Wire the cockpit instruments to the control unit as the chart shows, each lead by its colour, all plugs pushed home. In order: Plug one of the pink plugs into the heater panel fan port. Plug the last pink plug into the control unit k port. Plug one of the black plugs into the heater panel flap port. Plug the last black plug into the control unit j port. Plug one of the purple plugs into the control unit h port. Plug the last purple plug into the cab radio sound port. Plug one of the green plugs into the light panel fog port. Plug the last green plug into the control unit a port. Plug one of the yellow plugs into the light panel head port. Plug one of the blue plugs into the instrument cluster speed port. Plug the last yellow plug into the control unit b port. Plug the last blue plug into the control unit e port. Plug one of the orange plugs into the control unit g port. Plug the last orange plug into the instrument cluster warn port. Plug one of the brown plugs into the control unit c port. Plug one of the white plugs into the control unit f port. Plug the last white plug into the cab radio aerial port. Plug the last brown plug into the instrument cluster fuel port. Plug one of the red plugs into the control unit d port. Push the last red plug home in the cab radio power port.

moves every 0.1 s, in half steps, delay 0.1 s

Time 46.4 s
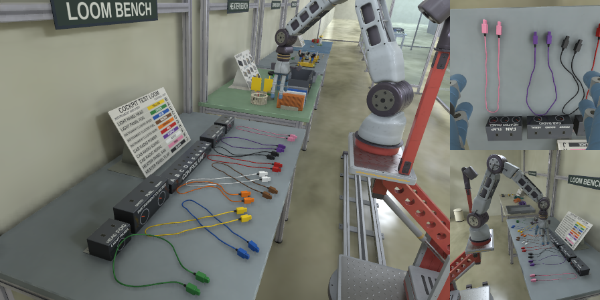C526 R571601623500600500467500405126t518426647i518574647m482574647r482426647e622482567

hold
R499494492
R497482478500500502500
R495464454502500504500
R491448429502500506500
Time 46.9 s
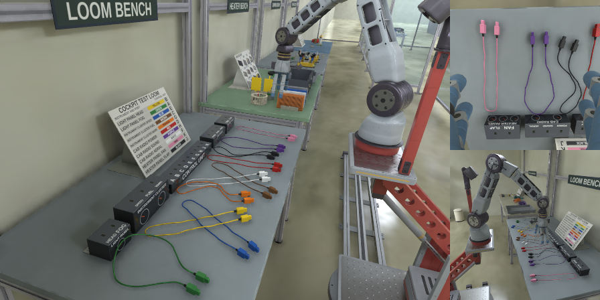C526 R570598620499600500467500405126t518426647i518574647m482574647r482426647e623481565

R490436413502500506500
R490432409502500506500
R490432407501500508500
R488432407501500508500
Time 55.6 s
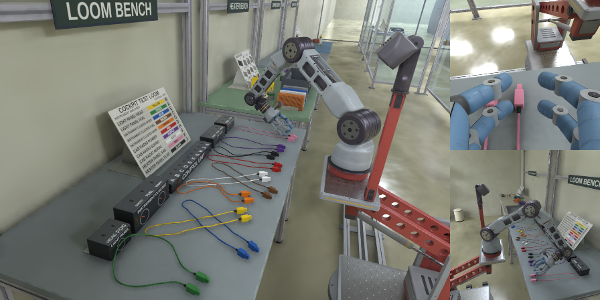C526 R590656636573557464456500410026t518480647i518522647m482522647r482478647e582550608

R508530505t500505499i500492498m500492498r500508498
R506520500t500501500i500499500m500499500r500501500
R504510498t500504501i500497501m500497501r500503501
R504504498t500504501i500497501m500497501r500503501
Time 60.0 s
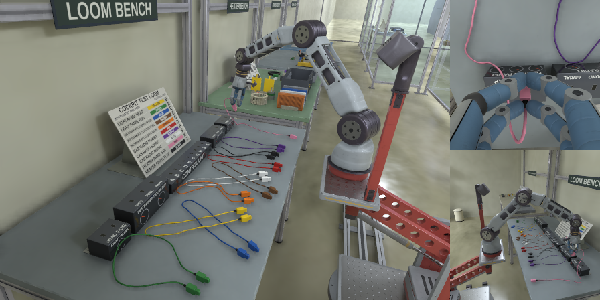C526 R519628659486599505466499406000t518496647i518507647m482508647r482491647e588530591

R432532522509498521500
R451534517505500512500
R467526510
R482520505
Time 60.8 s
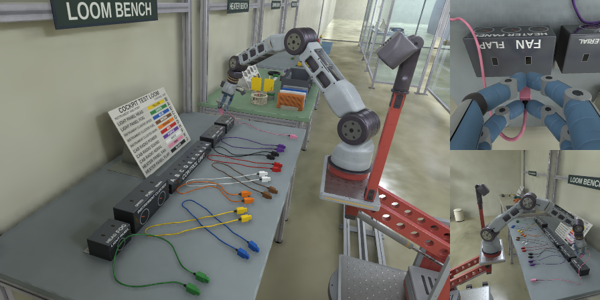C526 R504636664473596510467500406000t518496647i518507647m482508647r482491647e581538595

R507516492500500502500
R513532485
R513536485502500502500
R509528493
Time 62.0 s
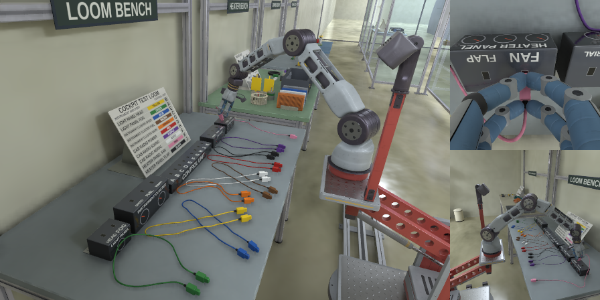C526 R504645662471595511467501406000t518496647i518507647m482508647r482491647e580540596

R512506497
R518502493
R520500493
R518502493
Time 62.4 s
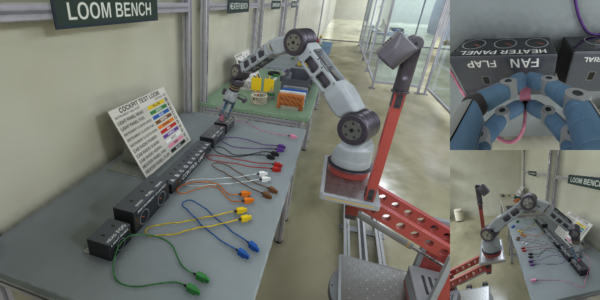C526 R506645661471595511467501406000t518496647i518507647m482508647r482491647e580539595

R514502495
hold
hold
hold
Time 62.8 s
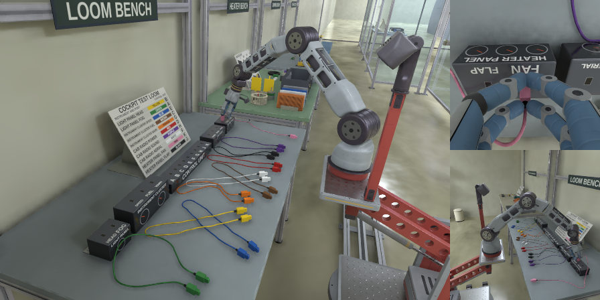C526 R508645661471595511467501406000t518496647i518507647m482509647r482491647e582537595

R500508500
R500514500
R502520498
R502524498
R502526498
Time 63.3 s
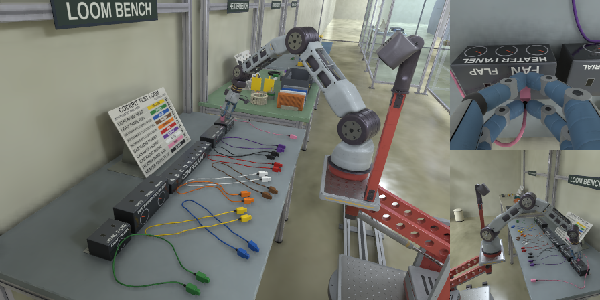C526 R508646661471595511467501406000t518496647i518507647m482509647r482491647e582537595

R500522500
R500520500
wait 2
R500508500
R500496500t500511494
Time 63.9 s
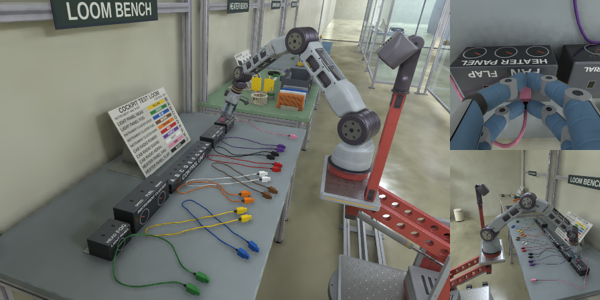C526 R508647661470595511467501406000t518496647i518507647m482509647r482492647e582538595

R498494500t500506496i500488494m500487494r500513494
R498494500t500497499i500499498m500497498r500502498
Rt500491500i500506500m500504500r500495500
R500494500t500491501i500507501m500505500r500494500
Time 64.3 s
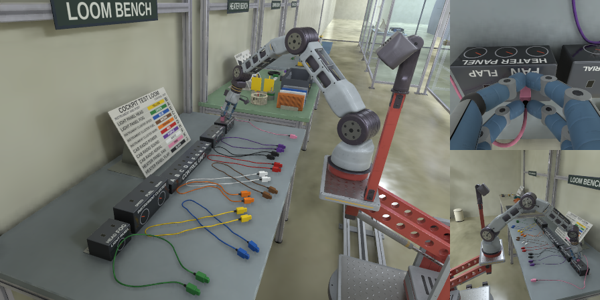C526 R508647661471595511467501406000t518495646i518507646m482509647r482491647e582538595

Rt500494501i500506501m500505500r500494500
Rm500503500r500497500
Rm500501500
Rr500501500
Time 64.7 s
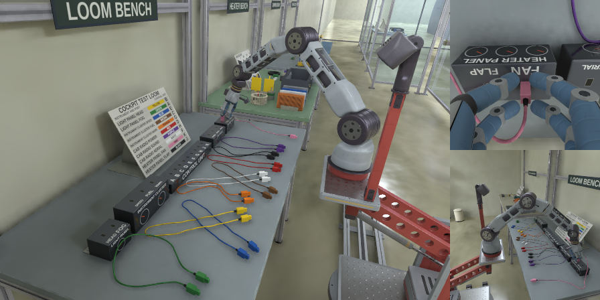C526 R508646661471595511467501406011t518486647i518514647m482514647r482485647e582537595

R500498500
R508488497
R518470493498500498500
R537448488495500490500
R553432486491502479500t500499500i500501500r500499500
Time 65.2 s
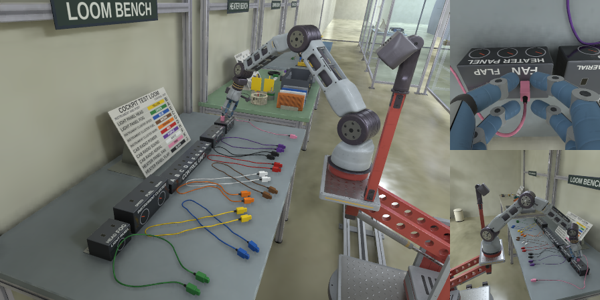C526 R511642660473596510467500406011t518486647i518514647m482514647r482486647e583535594

R569430483488502471500t500495500i500505500m500504500r500495500
R577442481486502465500t500492500i500508500m500507500r500492500
R583460482484504463500t500490499i500510500m500510500r500490500
R585476484485504461500t500489499i500511500m500512500r500489500
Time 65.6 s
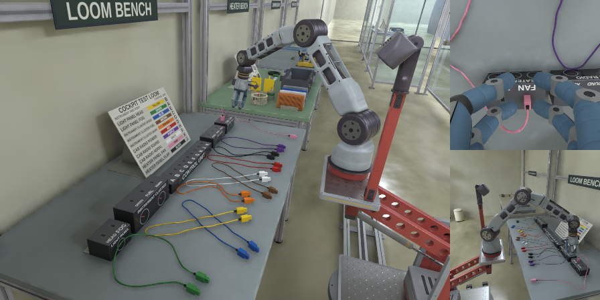C526 R526629656493600502466499406023t518480647i518519647m482519647r482481647e588530590

R585492486485504461500
R583502486484502463500t500496500i500505500m500505500r500495500
R581512485484502463500
R581516485484504463500
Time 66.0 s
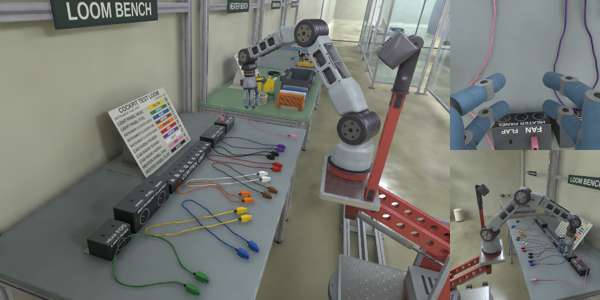C526 R544627652518598491463498407041t518471646i518528647m482529647r482472647e590529591

R579524485485504461500
R579526485484502463500
R579528485484502463500
R581530485484504463500
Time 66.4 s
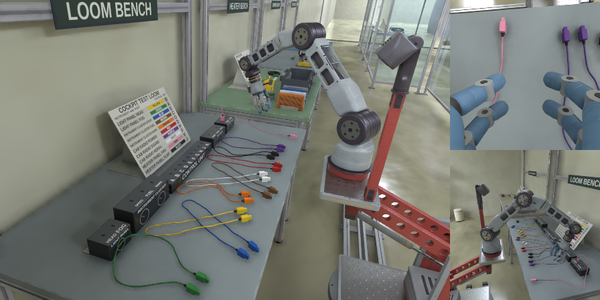C526 R561632649542589480461498408042t518471646i518529647m482529647r482471647e588533595

R581536487486504463500
R583538488486502463500
R585542486484502463500
R585548486486502465500
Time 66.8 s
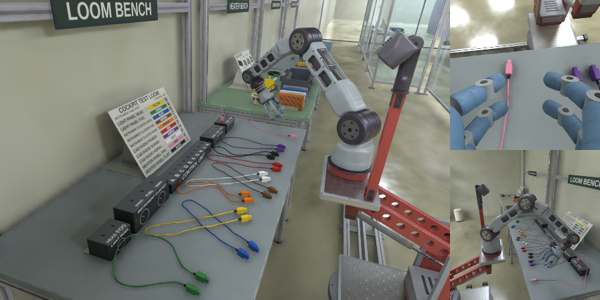C526 R579638645562573471458499409042t518471646i518529647m482529647r482471647e587538601

R573548489490502473500
R555544492493502480500
R534534496
R520524499498500496500
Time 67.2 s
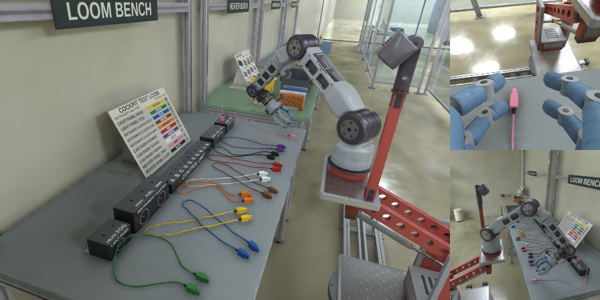C526 R593648643573558465456501410042t518471646i518529647m482529647r482471647e586546608

R508510499
hold
hold
hold
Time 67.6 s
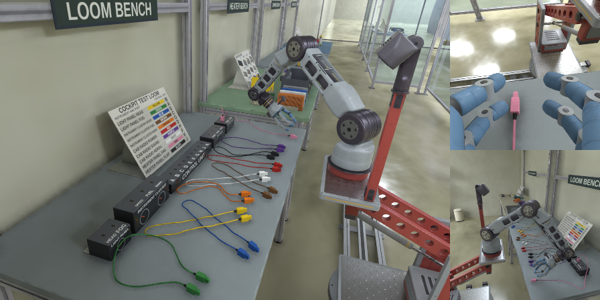C526 R595650643574557465456500410042t518471646i518529647m482529647r482471647e587547609

R500510506t500501500i500498500m500498500r500502500
R501520512t500505500i500494500m500494500r500505500
R503536518500502500500t500508500i500491500m500491500r500509500
R503544520t500510500i500489500m500489500r500510500
R505548516500502500500t500504500i500495500m500494500r500505500
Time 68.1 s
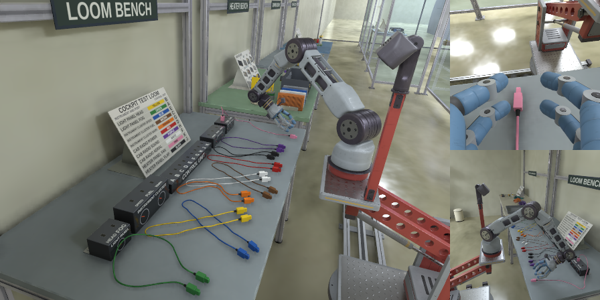C526 R595655645573558464456500410029t518477646i518522647m482522647r482477647e586553613

R507542511t500504500i500495500m500495500r500505500
R506530504i500496499m500496499r500504499
R504520500t500506498i500491497m500491497r500509497
R504510498t500502500i500498500m500497500r500502500
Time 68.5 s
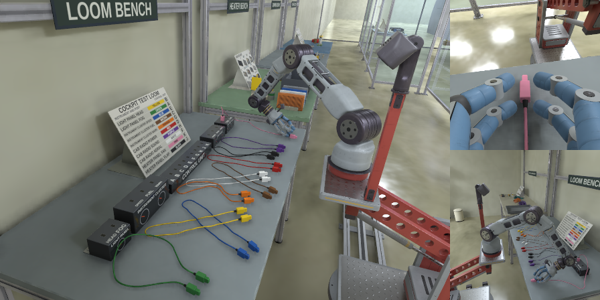C526 R596662647573557463455500411018t518482646i518517647m482516647r482483646e585557616

R506504498t500503501i500497501m500497501r500503501
Rt500502501i500498501m500498501
Rt500504500i500496500m500496500r500504500
Rt500505500i500495500m500495500r500505500
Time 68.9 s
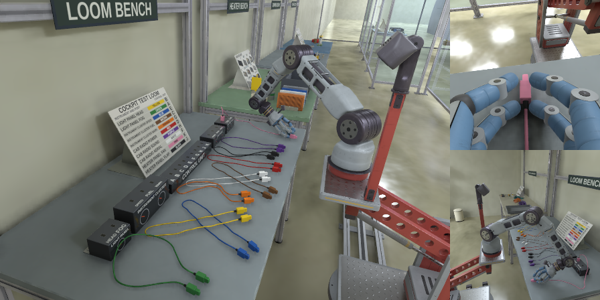C526 R597663647573558464455500411010t518486647i518512647m482512647r482487647e585557616

Rt500505500i500496500m500495500r500505500
Rt500505500i500495500m500500499r500499500
Rt500505500i500495500m500501499r500499499
Rt500505500i500495500
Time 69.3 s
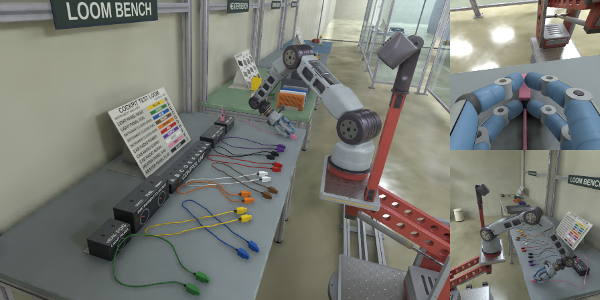C526 R597663647573558464455500411000t518492647i518507647m482509647r482489647e585557616

Rt500505500i500494500
Rt500506499
R500498500t500505498i500493497m500495499r500505499
R498490500t500506497i500492495m500494498r500506498
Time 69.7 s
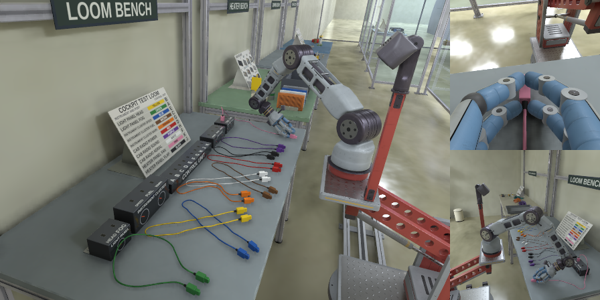C526 R597663647573558464455500411000t518494648i518506649m482510646r482488646e585557616

R498480500t500506497i500490495m500494498
R496468502t500508496i500488494m500492497r500508497
R494464504t500512494i500482491m500486494r500514494
R494470504t500514493i500479489m500483492r500517493
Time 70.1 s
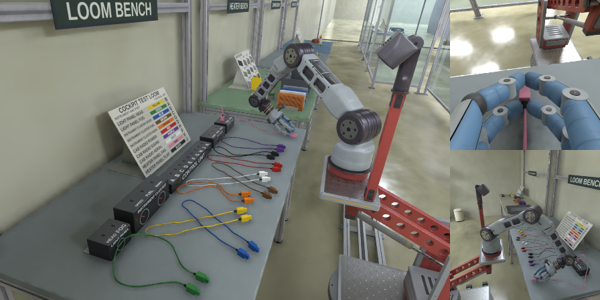C526 R596660647573558464455500411000t518495647i518506648m482509646r482490646e586555615

R496480502
R500490500
R500496500
hold
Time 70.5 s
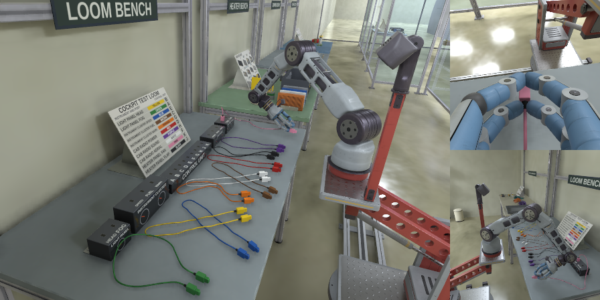C526 R595655647573558464455500411000t518495647i518506648m482508646r482491646e586553613

hold
R492486495500500502500
R483470487502500506500
R462448473505498514500
R442438462509498521500
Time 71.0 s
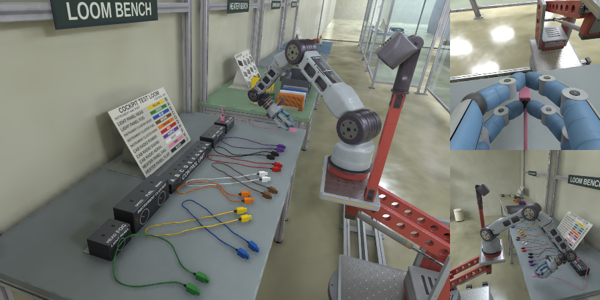C526 R594652646572559464455500411000t518495647i518506648m482508646r482491646e587550611

R425440451510498525500
R417452446510498525500
R412462444510498527500
R410470444512498529500
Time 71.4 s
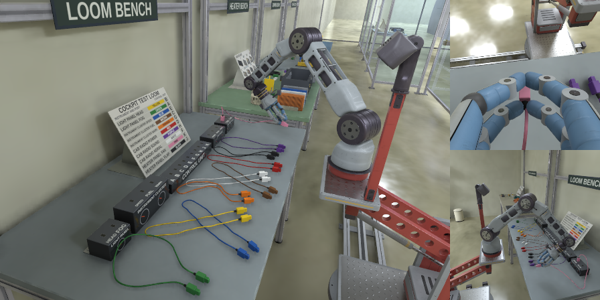C526 R579641637562572470457499410000t518495647i518506648m482508646r482491646e587537598

R408476442512498531500
R408482440512498533500
R408484442512498533500
R410486442512498533500
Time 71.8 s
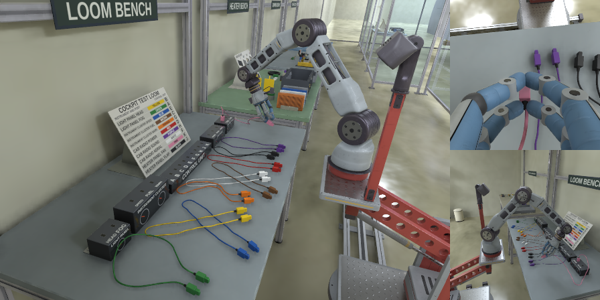C526 R559636626546586478459499409000t518495647i518506648m482508646r482491646e587528585

R408486442514496533500
R408486442514496535500
R406486442514498535500
R408488444512498533500
